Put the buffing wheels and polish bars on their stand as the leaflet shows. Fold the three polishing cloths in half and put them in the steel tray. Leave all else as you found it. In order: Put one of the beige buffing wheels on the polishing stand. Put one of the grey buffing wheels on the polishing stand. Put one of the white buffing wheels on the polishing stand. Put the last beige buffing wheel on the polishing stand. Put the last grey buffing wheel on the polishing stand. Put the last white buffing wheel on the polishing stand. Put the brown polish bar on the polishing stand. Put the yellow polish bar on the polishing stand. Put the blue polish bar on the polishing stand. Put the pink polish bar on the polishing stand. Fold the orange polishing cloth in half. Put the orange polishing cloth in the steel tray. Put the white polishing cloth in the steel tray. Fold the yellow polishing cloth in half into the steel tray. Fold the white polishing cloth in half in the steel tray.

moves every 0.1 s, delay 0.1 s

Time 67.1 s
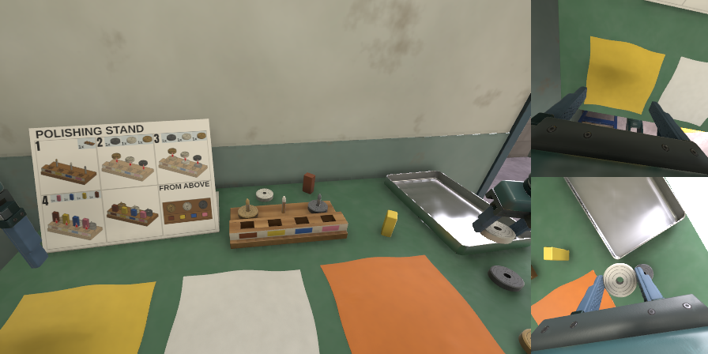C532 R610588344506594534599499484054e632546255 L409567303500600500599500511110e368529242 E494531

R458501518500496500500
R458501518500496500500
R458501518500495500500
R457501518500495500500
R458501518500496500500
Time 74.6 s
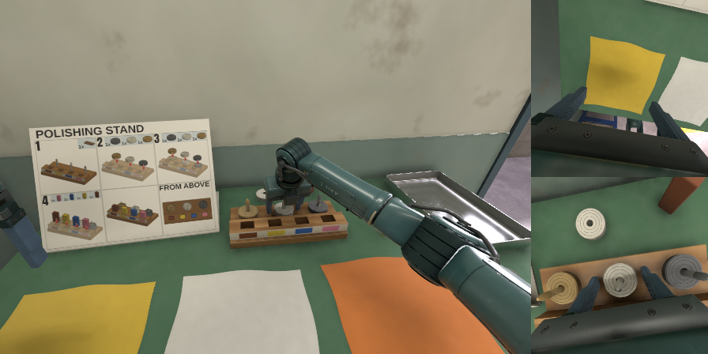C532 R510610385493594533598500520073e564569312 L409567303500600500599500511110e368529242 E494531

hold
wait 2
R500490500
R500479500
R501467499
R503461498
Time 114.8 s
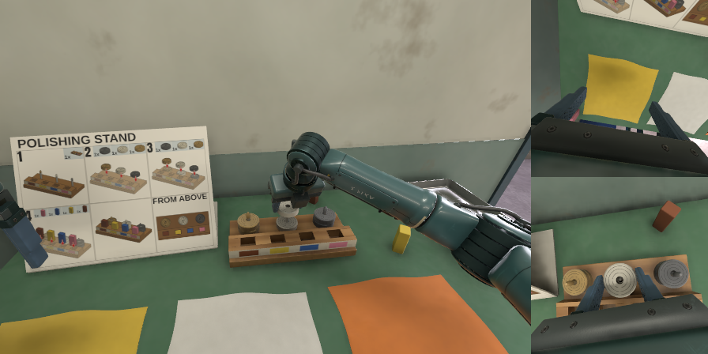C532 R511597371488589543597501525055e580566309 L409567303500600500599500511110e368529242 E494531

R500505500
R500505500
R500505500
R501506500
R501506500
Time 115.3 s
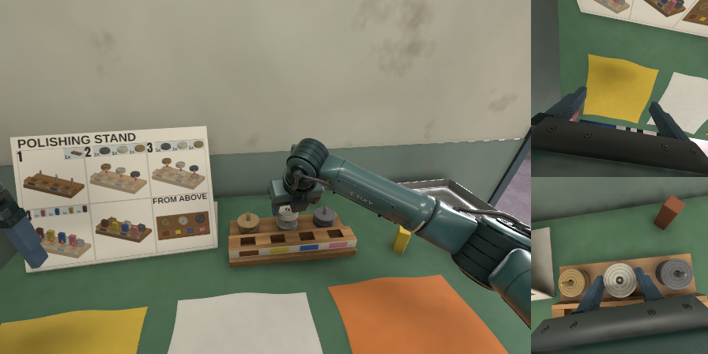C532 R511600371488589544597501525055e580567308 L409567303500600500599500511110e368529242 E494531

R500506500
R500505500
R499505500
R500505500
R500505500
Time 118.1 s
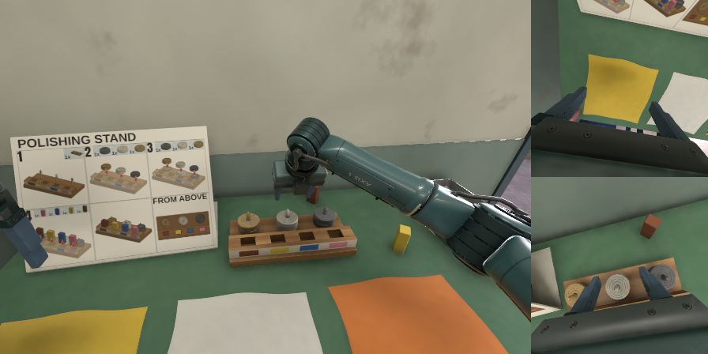C532 R517592378497589545600500506067e576562311 L409567303500600500599500511110e368529242 E494531

R516500523501517500496
R516500522501517500500
R516500522501517500497
R516500523501517500500
R516500523501517500500
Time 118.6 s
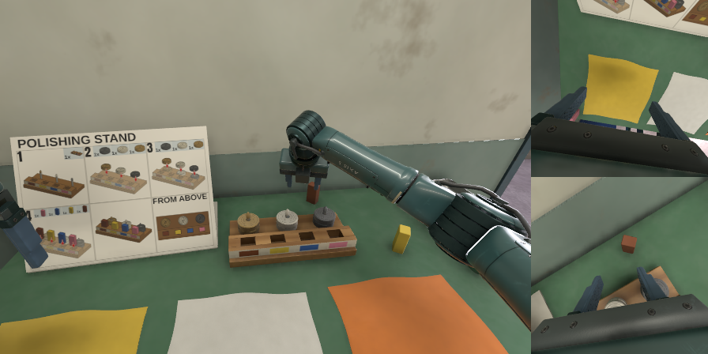C532 R525592390511589545597500475060e569558314 L409567303500600500599500511110e368529242 E494531

R515500522501516500500
R515500522501517500495
R515501521501517500500
R514502519501515499500
R511506514500511499500
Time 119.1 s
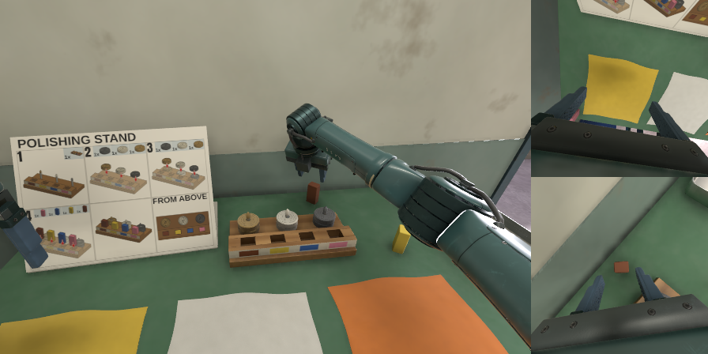C532 R533593402524589540585501447055e555552316 L409567303500600500599500511110e368529242 E494531

R506508508500506500500
R502507503
hold
hold
R501500500
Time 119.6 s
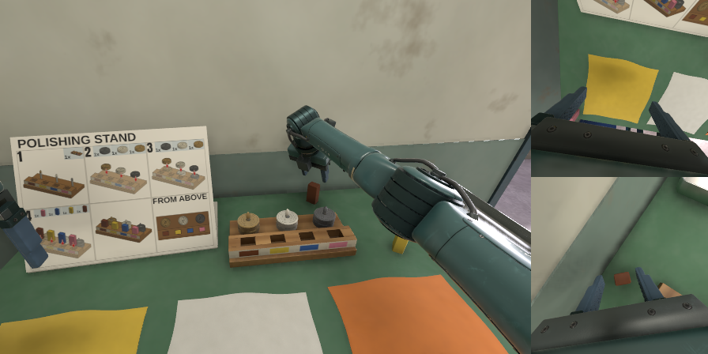C532 R535595405527588538580500440055e550550316 L409567303500600500599500511110e368529242 E494531

hold
R500502500
R500504500
R500505500500501499500
R501506501
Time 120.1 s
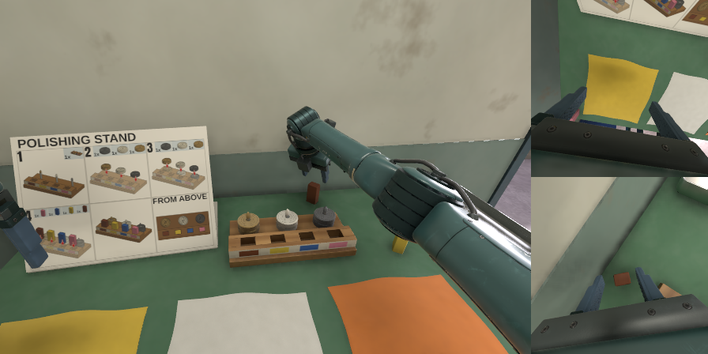C532 R535596405528588538580500440055e549551316 L409567303500600500599500511110e368529242 E494531

R500506501
R501506500
R500506500
R500506500
R499506500
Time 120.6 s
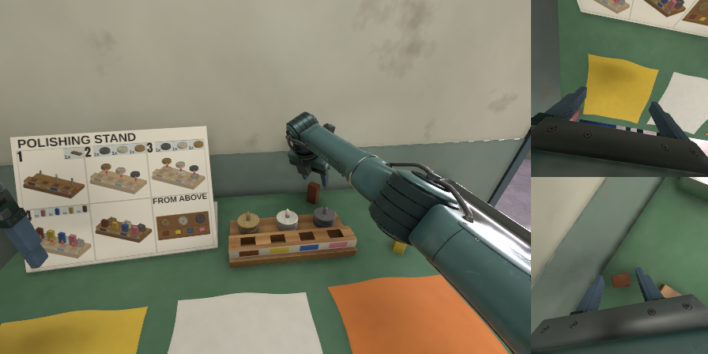C532 R535599405529588537580500440055e548552315 L409567303500600500599500511110e368529242 E494531

R500505500
R500505500
R500506500
R500506500
R500506500
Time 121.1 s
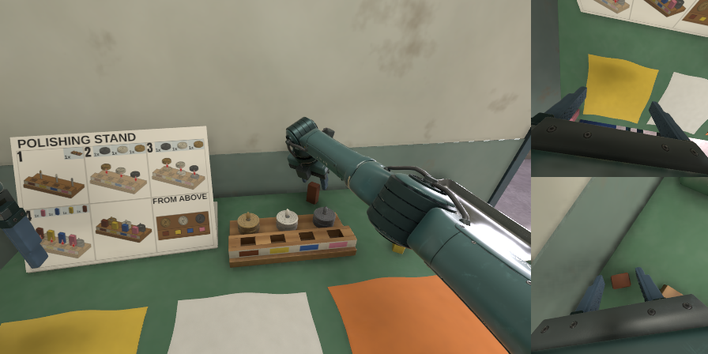C532 R535602405529588537580500440055e548553315 L409567303500600500599500511110e368529242 E494531

R500506500
R500506500
R500506500
R500505500
R500505500
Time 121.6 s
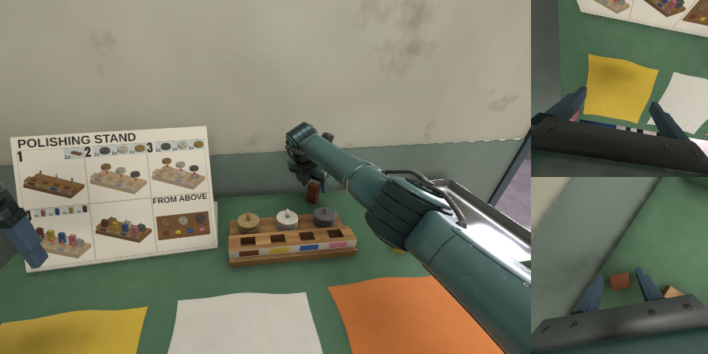C532 R535606405529588537580500440055e547555315 L409567303500600500599500511110e368529242 E494531

R500503500
hold
hold
R500500500500500500493
hold
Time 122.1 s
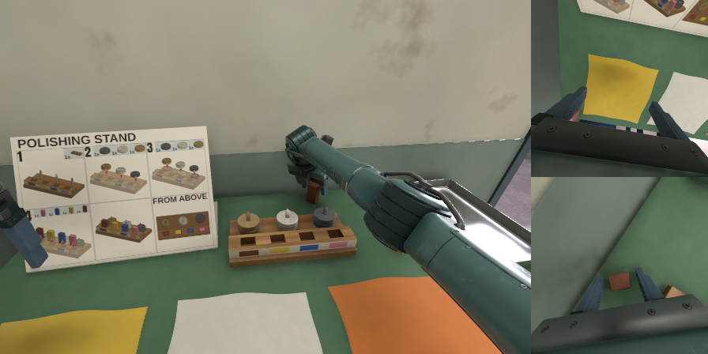C532 R535607405529588537580500440051e547555315 L409567303500600500599500511110e368529242 E494531

R500500500500500500493
R500500500500500500493
R500500500500500500493
R500500500500500500493
R500500500500500500493
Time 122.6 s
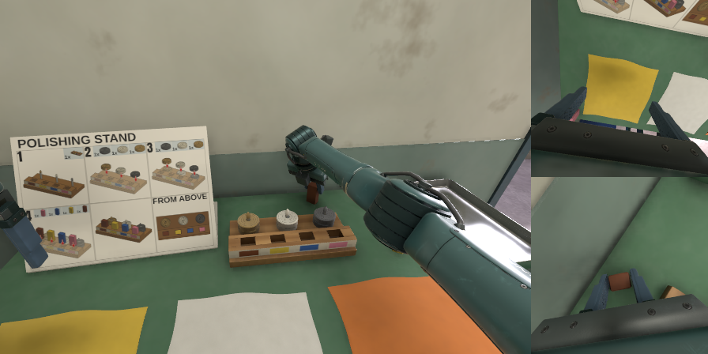C532 R535607405529588537580500440034e547555315 L409567303500600500599500511110e368529242 E494531

R500500500500500500493
hold
hold
R500500500500500500493
R500500500500500500504
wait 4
R500491500
R500481500
R500468500
R499461499
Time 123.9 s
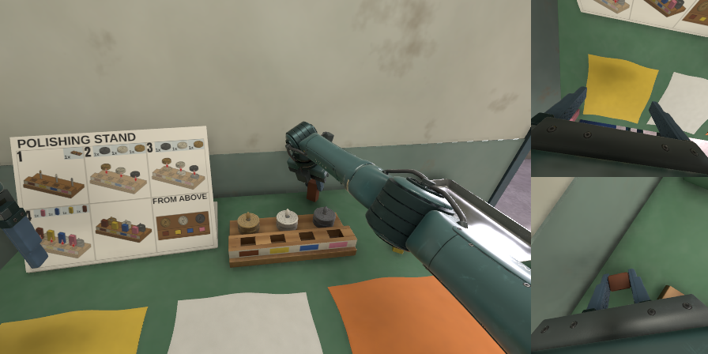C532 R535601405529588538580500440032e549552315 L409567303500600500599500511110e368529242 E494531

R496459496500499500500
R492463491500497500500
R484473483500493500500
R477482476500489500500
R473492470499487500500e522515498
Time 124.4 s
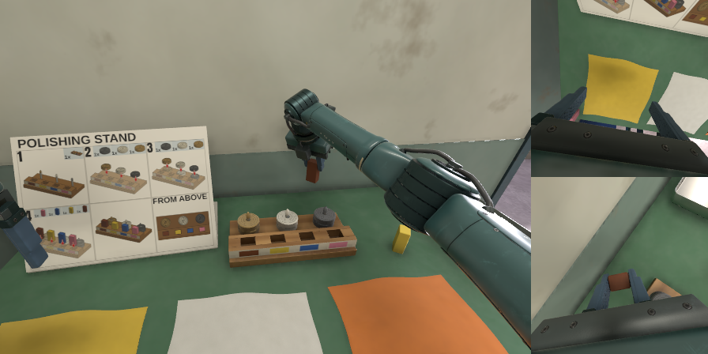C532 R530583400526588540584500446032e558549316 L409567303500600500599500511110e368529242 E494531

R472499468499486500500
R470502468499486500500
R470502468500486500500
R469503467500486500500
R470503468499486500500e506505498
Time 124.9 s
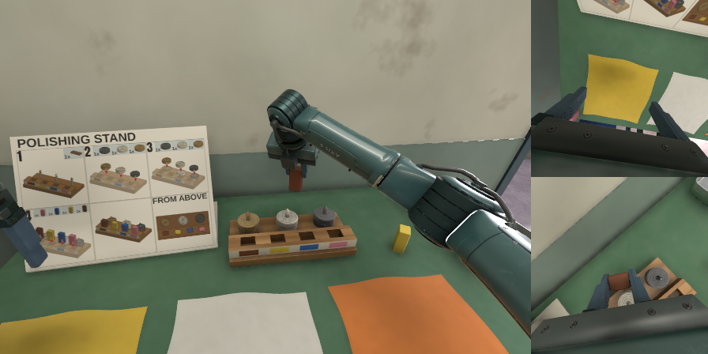C532 R515582383515588546595500469032e565556315 L409566303500600500599500511110e368529242 E494531

R470503468499486500500e503499500
R470502467499486500500e502498500
R470502467500486500500e498503500
R470502468500486500500
R470502468499487500500
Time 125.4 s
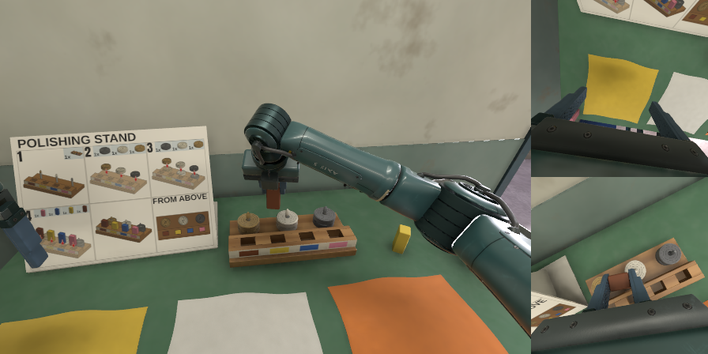C532 R500583365503588548600500494032e565557315 L409566303500600500599500511110e368529242 E494531

R471502469499487500500
R476511474500489500500
R484520482500492500500
R492523491
R497521497
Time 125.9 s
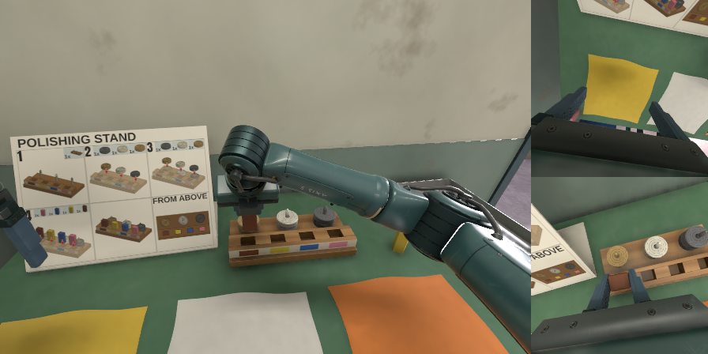C532 R488588352494588547599499513032e562561314 L409566303500600500599500511110e368529242 E494531

R499513499
R501504501
hold
hold
R500500500
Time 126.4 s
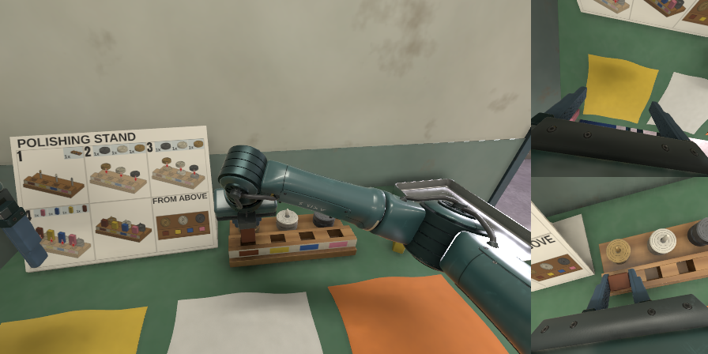C532 R488593352494588547599500513032e563563313 L409566303500600500599500511110e368529242 E494531

hold
R500501499
R500502499
R500504500
R500504500
R500505500
R500504500
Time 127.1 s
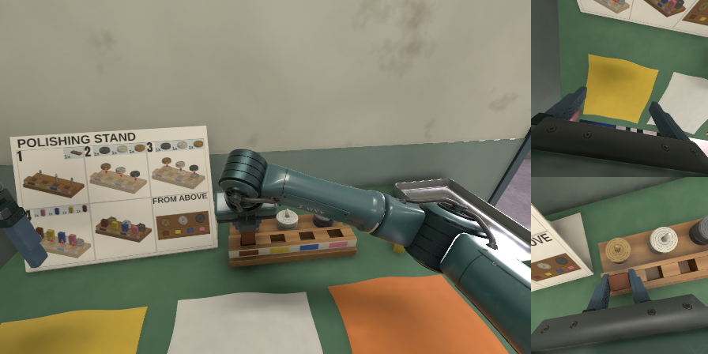C532 R488595352494588547599500513032e563564313 L409566303500600500599500511110e368529242 E494531

R500504500
R500504500
R500505500
R500504500
R500504500
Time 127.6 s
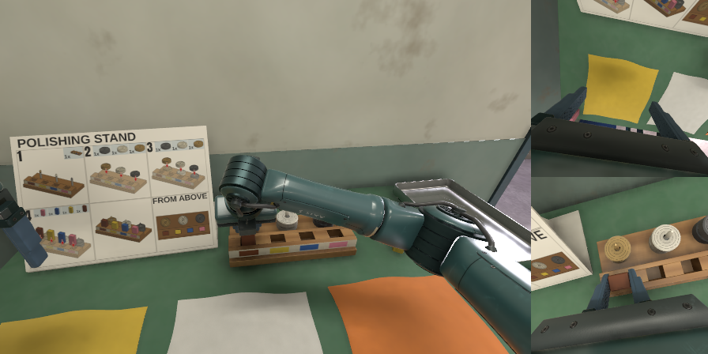C532 R488597352494588547599500513032e563565313 L409566303500600500599500511110e368529242 E494531

R500504500
R500504500
R500504500
R500505500
R500505500
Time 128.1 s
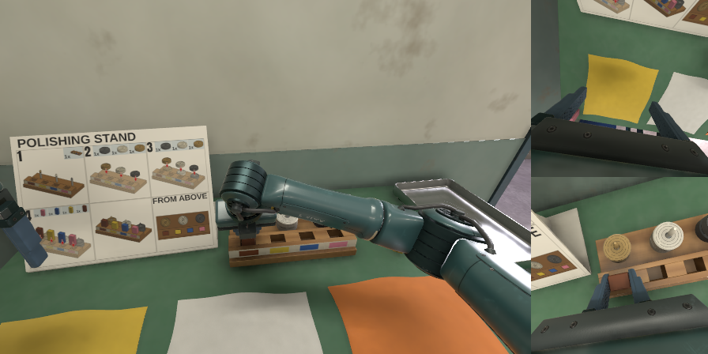C532 R488600352494588547599500513032e563566313 L409566303500600500599500511110e368529242 E494531

R500504500
hold
R500500500
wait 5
R500500500500500500517
hold
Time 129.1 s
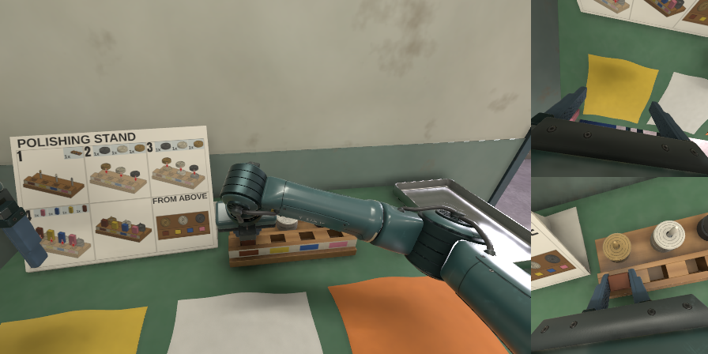C532 R488600352494588547599500513032e563566312 L409566303500600500599500511110e368529242 E494531

hold
hold
hold
hold
R500491500
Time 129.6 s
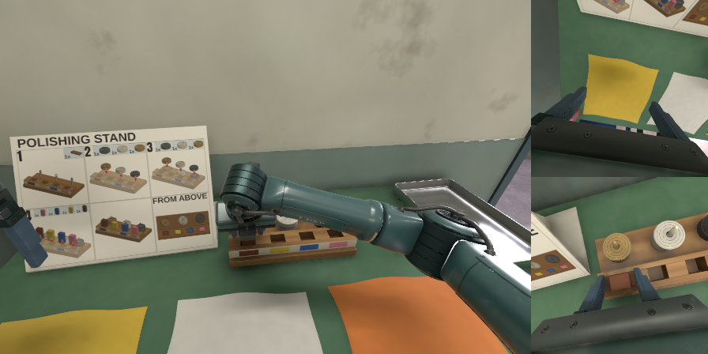C532 R488600352494588547599500513049e563566312 L409566303500600500599500511110e368529242 E494531

R501481499500499500500
R507473499499498500500
R516473498498497500504
R529480497497494500500
R539489496496491499505
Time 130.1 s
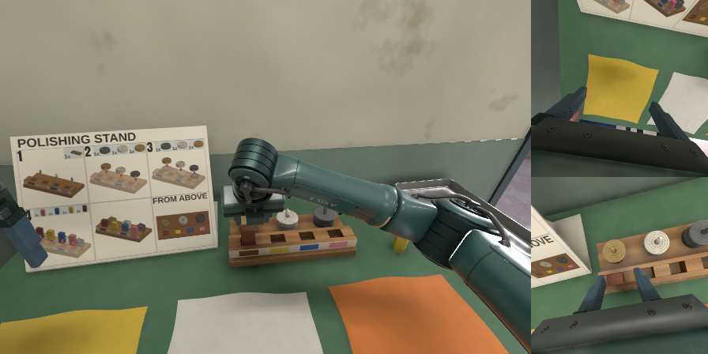C532 R494589351492589544598500518053e570561313 L409566303500600500599500511110e368529242 E494531

R544495497495489498500
R544498497495488498500
R545500499495486498500
R545502502496485498500
R545503503496484497500
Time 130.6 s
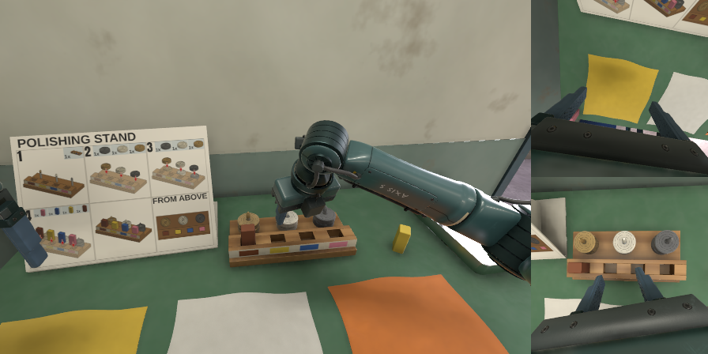C532 R518588351485593535591499541055e592560305 L409566303500600500599500511110e368529242 E494531

R545502503496483497500
R545502503496483497500
R545502503496483497500
R546503503496483497500
R546502503496484497500
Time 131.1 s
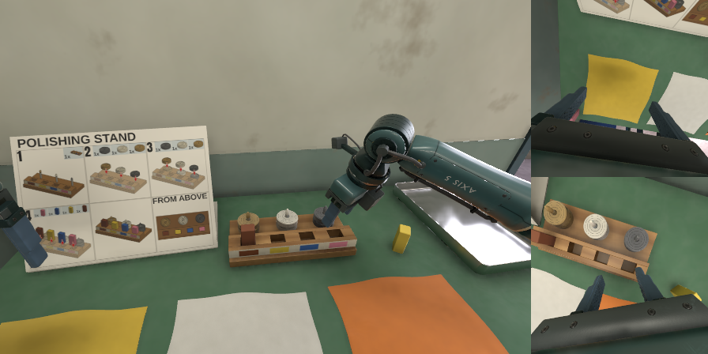C532 R542589352481595524575498567055e608558295 L409566303500600500599500511110e368529242 E494531

R546502503496484497500
R545502503496483497500
R545503502496483497500
R545504503497484497500
R544507503498487498500
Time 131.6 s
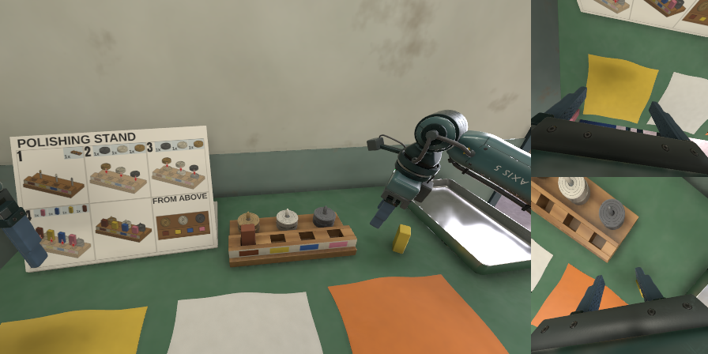C532 R566590354481597512552500586055e616555287 L409566303500600500599500511110e368529242 E494531

R541510503499490499500
R529513503499494499500
R516513502
R507508501
hold
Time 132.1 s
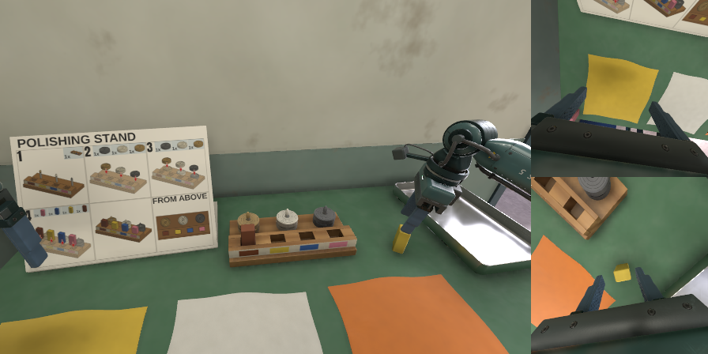C532 R579596356481598508543500590055e619556283 L409566303500600500599500511110e368529242 E494531

R500500500
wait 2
R500502501
R501504501
R501505501
R501505501501500500500
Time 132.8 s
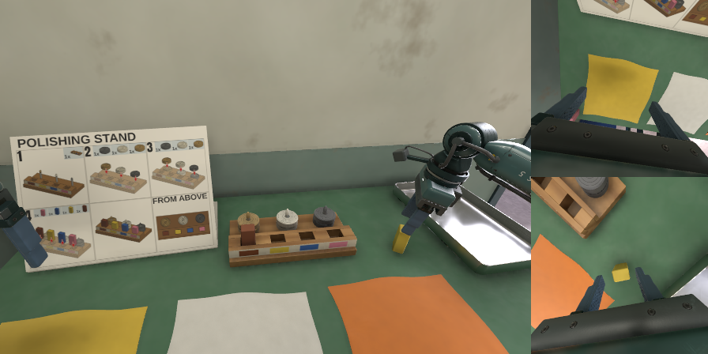C532 R579597356481598509543500590055e619556283 L409566303500600500599500511110e368529242 E494531

R501505502
R501506501
R500506501
R500506500
R500506500
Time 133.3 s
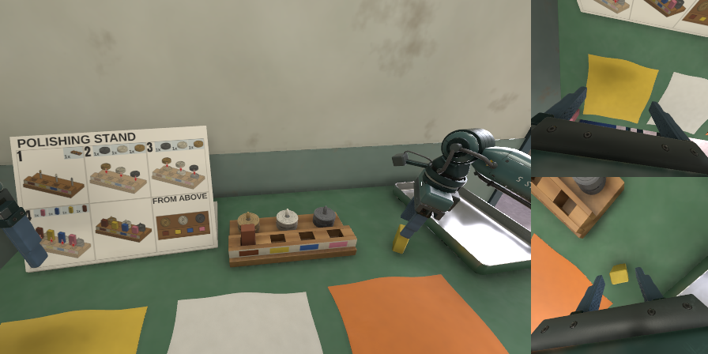C532 R580600356481598510543499590055e619557283 L409566303500600500599500511110e368529242 E494531

R500506500
R500506500
R500506500
R500506500
R500506500
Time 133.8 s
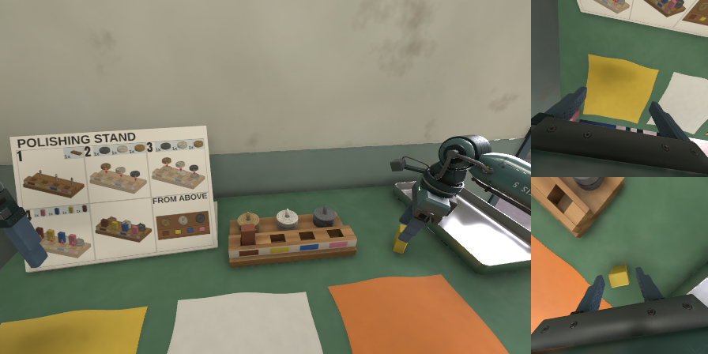C532 R580603356481598510543499590055e619558282 L409566303500600500599500511110e368529242 E494531

R500506500
R500506500
R500505500
R500505500
hold
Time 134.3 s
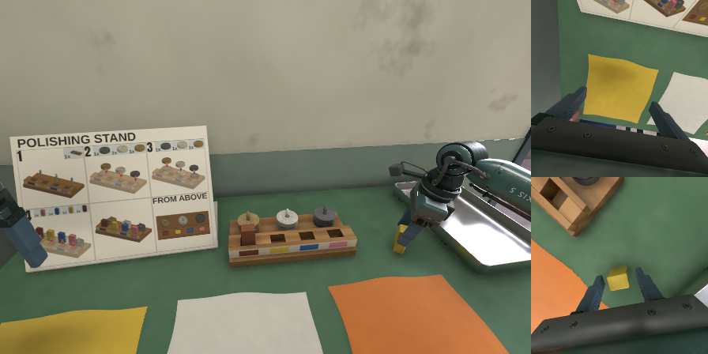C532 R580606356481598509543499590055e619559282 L409566303500600500599500511110e368529242 E494531

R500502500
hold
hold
hold
R500500500500500500493
hold
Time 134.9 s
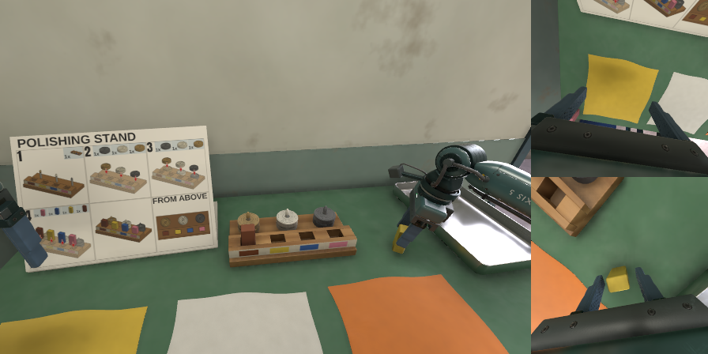C532 R580607356481598510543499590050e619559282 L409566303500600500599500511110e368529242 E494531

R500500500500500500493
hold
R500500500500500500493
hold
R500500500500500500493
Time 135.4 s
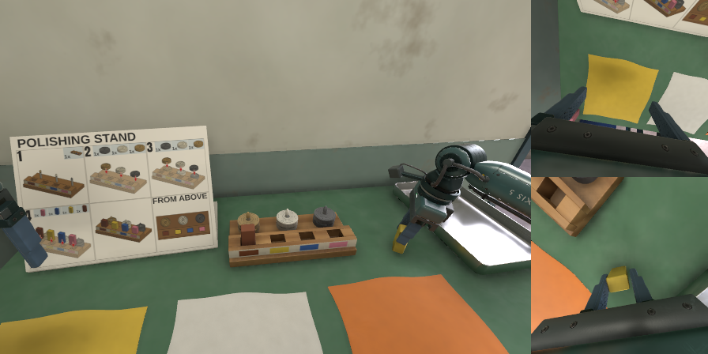C532 R580607356481598510543499590036e619559282 L409566303500600500599500511110e368529242 E494531

hold
R500500500500500500493
hold
hold
R500500500500500500504
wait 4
R500490500
R500479500
R499467500
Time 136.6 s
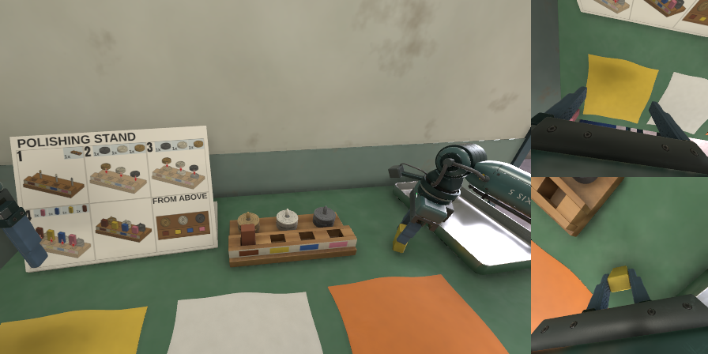C532 R580604356481598509543500590032e619558282 L409566303500600500599500511110e368529242 E494531

R495462500500501500500
R483464500500506500500
R470473499500511500500
R460484499500515500500
R457493499500517500500
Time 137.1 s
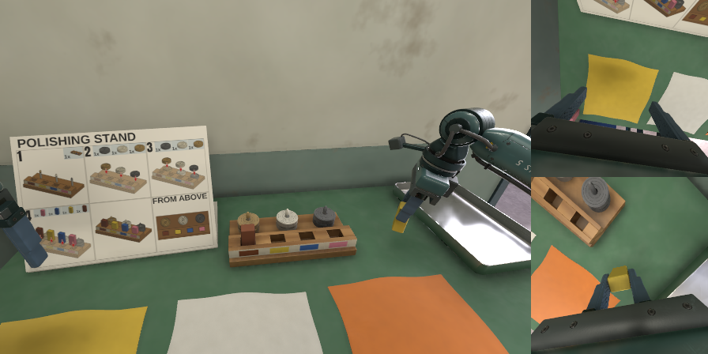C532 R571588356483598511553499585032e615555288 L409566303500600500599500511110e368529242 E494531

R455499499500517500500
R456501499500517500500
R455501499501517501500
R454501499501517501500
R455501499500517500500
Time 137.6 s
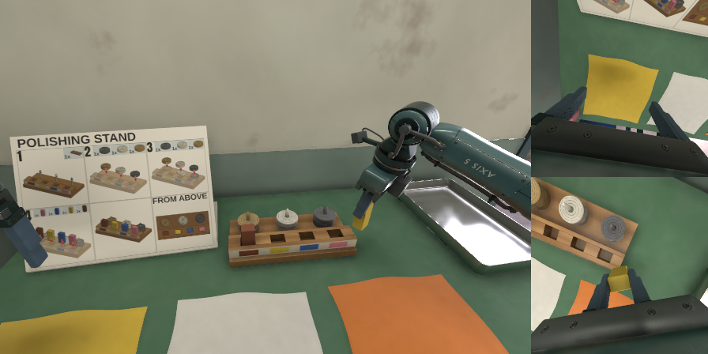C532 R547587355486598517576500565032e605557298 L409566303500600500599500511110e368529242 E494531

R455501498500517500500
R455501498501518500500
R455501498501518500500
R455501499500517500500
R455501499500517500500
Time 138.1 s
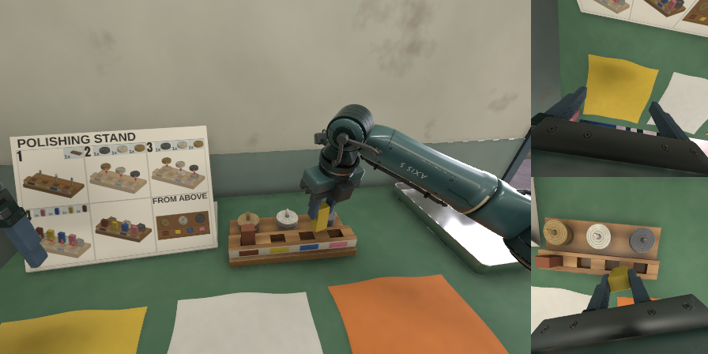C532 R523588354492598520593499538032e587558308 L409566303500600500599500511110e368529242 E494531

R457504498500517500500
R461506498501516501500
R475512499501510501500
R490515500
R499511500
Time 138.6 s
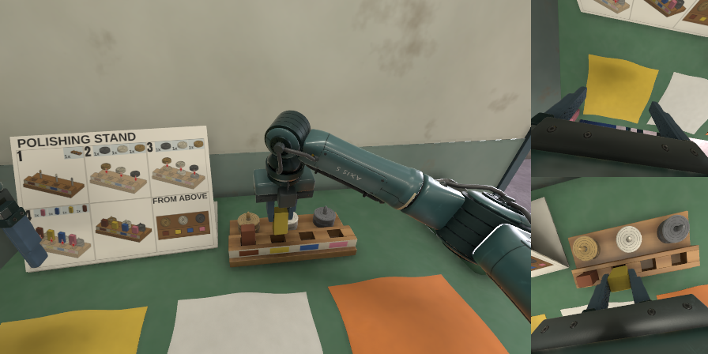C532 R505592353497598522599500514032e573560313 L409566303500600500599500511110e368529242 E494531

hold
R500500500
R500500500
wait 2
R499501500
R499502500
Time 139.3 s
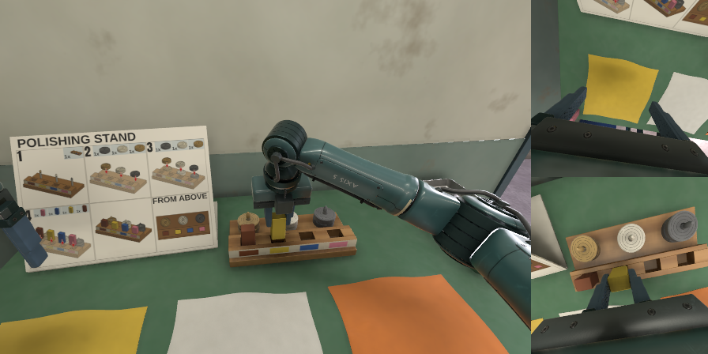C532 R505594353497598521599500514032e573561312 L409566303500600500599500511110e368529242 E494531

R500504500
R500504500
R500504500
R500504500
R500505500
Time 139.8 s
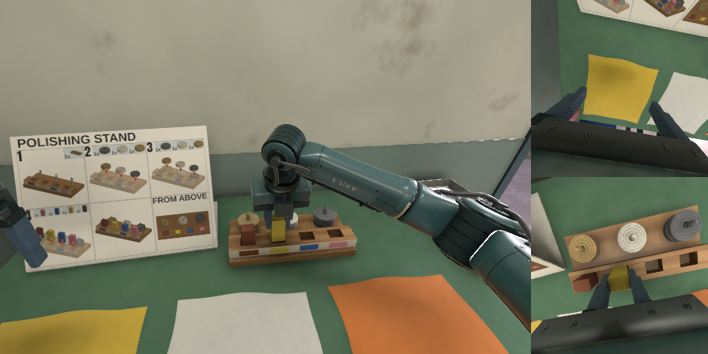C532 R505596353497598521599500514032e573561312 L409566303500600500599500511110e368529242 E494531

R500506500
R500505500
R500504500500500500500
R500505500
R500505500
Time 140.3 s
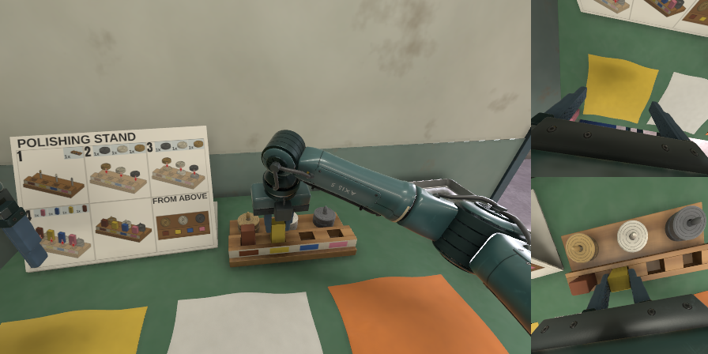C532 R505599353497598521599500514032e573563312 L409566303500600500599500511110e368529242 E494531

R500504500
R500504500
R500504500
R500504500
R500504500
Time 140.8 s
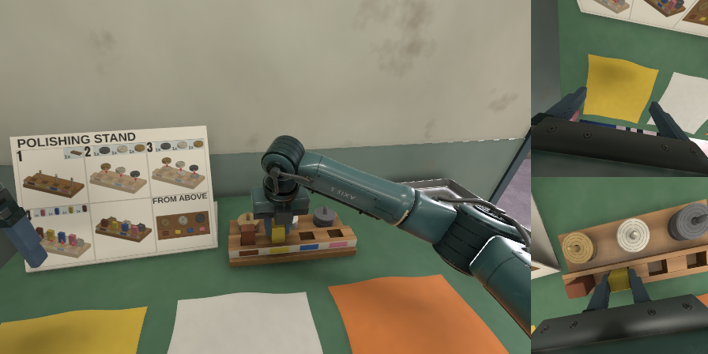C532 R505601353497598521599500514032e573564312 L409566303500600500599500511110e368529242 E494531

hold
hold
R500500500
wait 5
R500500500500500500517
hold
hold
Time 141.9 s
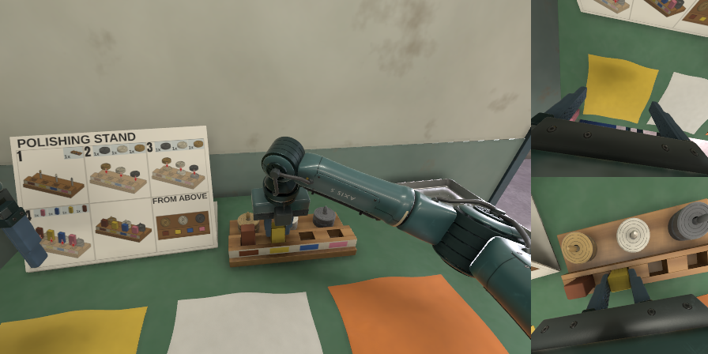C532 R505601353497598521599500514041e574564312 L409566303500600500599500511110e368529242 E494531

hold
hold
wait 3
R500491500
R501481500
R506473497
